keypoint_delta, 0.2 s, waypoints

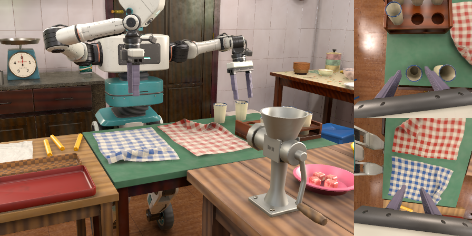R -164 277 1392, 0 100 0, 39 0 -92, 50. L 323 364 1735, 13 97 -20, -83 0 -55, 80. Base. Camera 1240, 0 26 96, 100 -1 0

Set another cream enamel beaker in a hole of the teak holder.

R501500500 L499545500500500501500500500 B500500500
